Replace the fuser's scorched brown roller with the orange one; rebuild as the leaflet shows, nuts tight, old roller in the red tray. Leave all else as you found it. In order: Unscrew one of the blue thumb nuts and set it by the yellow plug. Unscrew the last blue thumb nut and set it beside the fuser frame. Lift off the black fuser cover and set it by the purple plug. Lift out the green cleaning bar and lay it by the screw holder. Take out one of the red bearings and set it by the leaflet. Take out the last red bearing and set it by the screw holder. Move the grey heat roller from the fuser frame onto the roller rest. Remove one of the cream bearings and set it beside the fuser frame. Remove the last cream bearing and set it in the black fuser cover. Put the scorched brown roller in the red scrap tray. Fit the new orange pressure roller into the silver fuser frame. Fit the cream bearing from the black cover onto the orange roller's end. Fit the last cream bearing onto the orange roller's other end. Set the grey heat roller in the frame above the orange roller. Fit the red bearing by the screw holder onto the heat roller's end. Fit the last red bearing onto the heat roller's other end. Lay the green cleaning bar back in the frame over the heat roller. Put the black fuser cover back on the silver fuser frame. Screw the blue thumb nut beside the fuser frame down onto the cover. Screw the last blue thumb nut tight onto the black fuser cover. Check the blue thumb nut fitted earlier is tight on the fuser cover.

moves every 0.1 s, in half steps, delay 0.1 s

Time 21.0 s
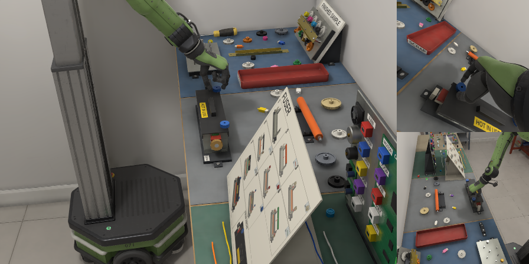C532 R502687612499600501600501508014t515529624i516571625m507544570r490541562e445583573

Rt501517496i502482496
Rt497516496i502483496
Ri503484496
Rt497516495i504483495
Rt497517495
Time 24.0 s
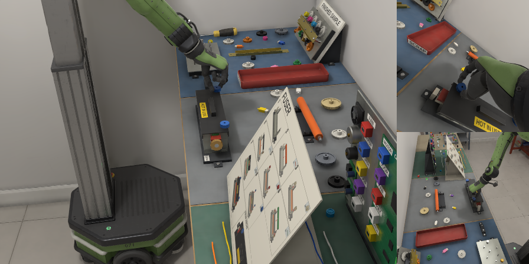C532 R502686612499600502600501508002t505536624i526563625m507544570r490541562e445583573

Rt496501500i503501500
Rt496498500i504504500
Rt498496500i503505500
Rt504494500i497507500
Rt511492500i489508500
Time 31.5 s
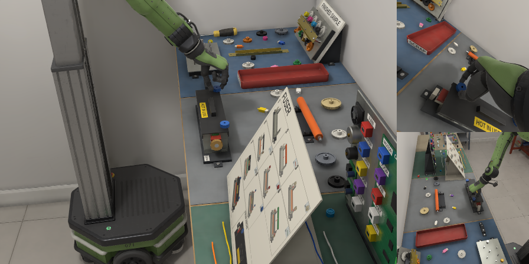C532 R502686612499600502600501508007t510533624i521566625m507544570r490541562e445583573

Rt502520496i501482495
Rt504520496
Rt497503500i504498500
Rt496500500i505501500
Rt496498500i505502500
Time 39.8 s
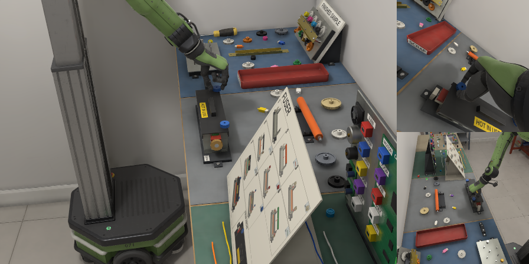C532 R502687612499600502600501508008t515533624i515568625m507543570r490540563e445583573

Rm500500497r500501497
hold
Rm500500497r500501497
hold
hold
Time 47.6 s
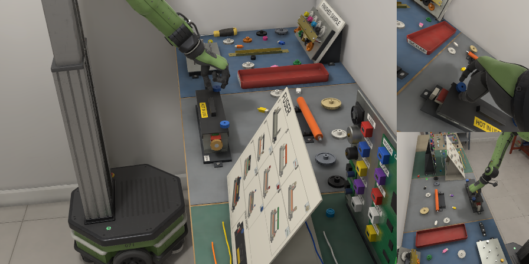C532 R502687612499600501600501508014t510529624i519572625m507544570r490542562e445583573

Rt502515497i500485498
Rt499515496i502485497
hold
Rt498513496i503486496
Rt498514496i504486496
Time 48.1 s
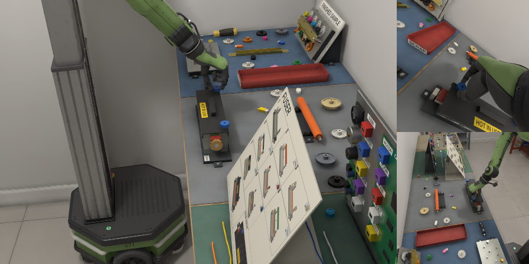C532 R502687612499600502600501508008t513533624i516567625m507544570r490542562e445583573

Rt498515496
Rt498516497i504485496
Rt499517497i504485496
Rt500517497i503484496
Rt502517497
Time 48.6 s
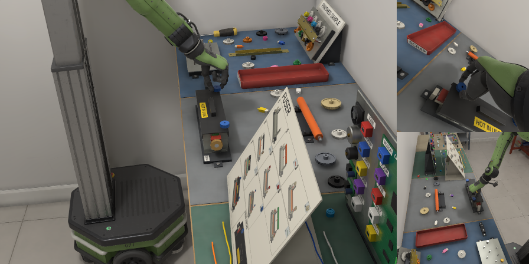C532 R502686612499600502600501508005t506534624i523565625m507544570r490542562e445583573

Rt497503500i503498500
Rt496500500i503500500
Rt496498500i505502500
Rt498497500i502503500
Rt504494500i497506500
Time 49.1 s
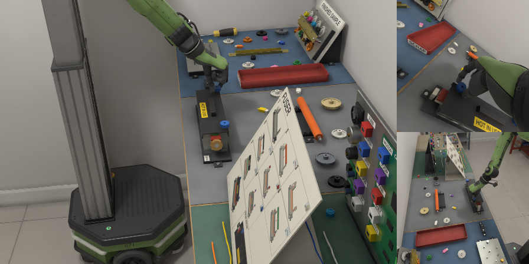C532 R502687612499600501600501508002t499537624i530563625m507544570r490542562e445583573

Rt511492500i490508500
Rt515493500i486507500
Rt512497499i489502499
Rt507505499i494495499
Rt503512497i499487498
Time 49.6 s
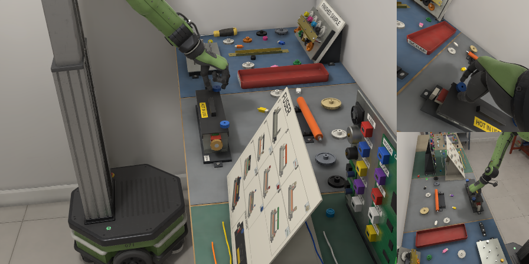C532 R502687612499600501600501508014t513529624i517572625m507544570r490542562e445583573

Rt502515497i501485498
Rt498514497i502486497
hold
Rt497514496i503486496
Rt498515496i504486496
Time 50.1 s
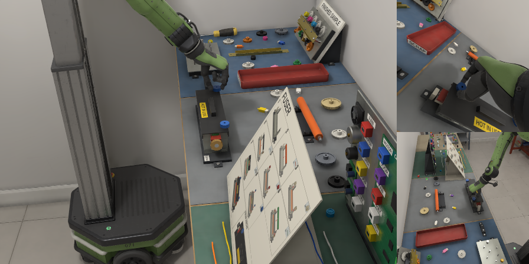C532 R502686612499600502600501508008t513533624i516567625m507544570r490542562e445583573

Rt498516496i505485496
Rt498517497i504485496
Rt500517497i503485496
Rt502517497i501485496
hold
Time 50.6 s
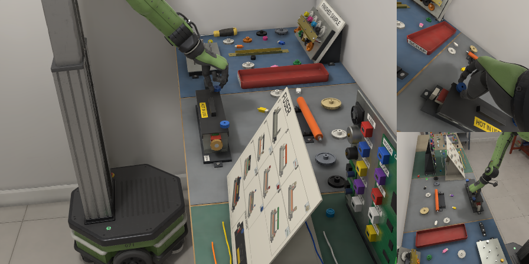C532 R502686612499600502600501508004t504536624i524564625m507544570r490542562e445583573

Rt497501500i502499500
Rt496498500i504502500
Rt496497500i503503500
Rt501495500i499506500
Rt508493500i492508500
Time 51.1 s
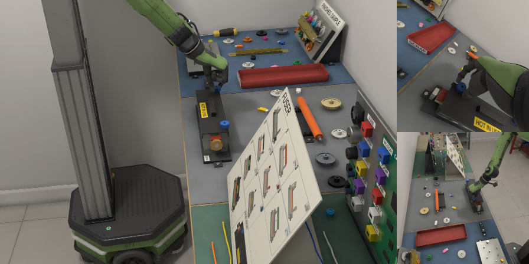C532 R503687612499600501600501508003t498536624i530564625m507544570r490542562e445583573

Rt514493500i487508500
Rt513494500i487505500
Rt509501499i492498499
Rt504509498i497490498
Rt502515496i501484497
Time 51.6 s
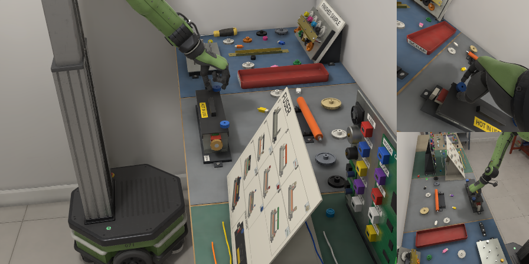C532 R503687612499600501600501508014t513529624i516572625m507544570r490542562e445583573

Rt498514497i502485498
hold
Rt498514497i504486497
Rt498515496i504486496
Rt498516496i504486496
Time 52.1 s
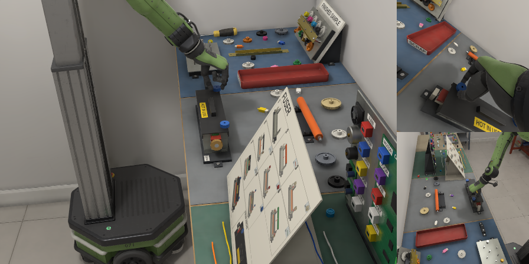C532 R503686612499600501600501508008t512532624i516567625m507544570r490542562e445583573

Rt499516496i504485495
Rt500517497i504485496
Rt501517497i502485496
Rt503517497i500485496
Rt497503500i502498500
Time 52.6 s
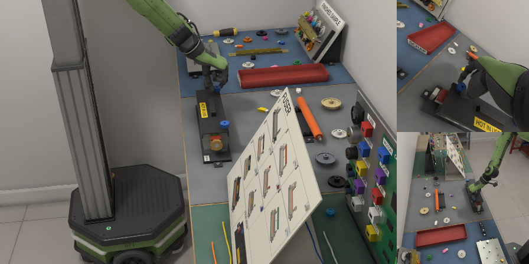C532 R502686612499600501600501508002t503537624i526563625m507544570r490542562e445583573

Rt496500500i504501500
Rt496497500i504503500
Rt500496500i502504500
Rt505493500i495507500
Rt512492500i489507500
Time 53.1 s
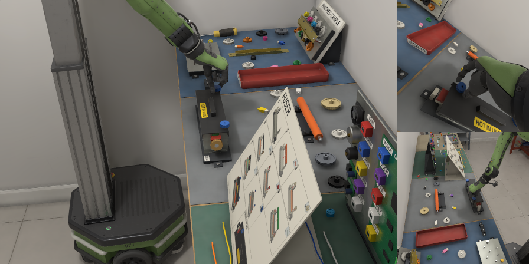C532 R503687612499600501600501508003t498536624i531564625m507544570r490542562e445583573

Rt515493500i486506500
Rt511498500i490501500
Rt506506499i495493499
Rt503514497i500486497
Rt502515497i501485497
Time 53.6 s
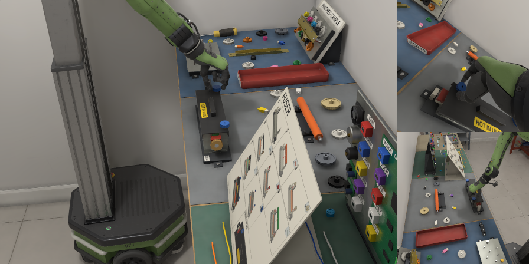C532 R503687612499600501600501508010t514531624i515568625m507544570r490542562e445583573

Rt498514497i502486497
hold
Rt497514496i504486496
Rt498515496i505486496
Rt498516496i505485496
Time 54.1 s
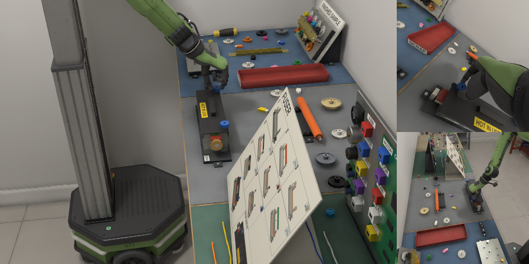C532 R502686612499600502600501508008t511533625i517567625m507544570r490542562e445583573

Rt498517496i503485496
Rt500517497i502485496
Rt502517497i501485496
hold
Rt497501500i503500500
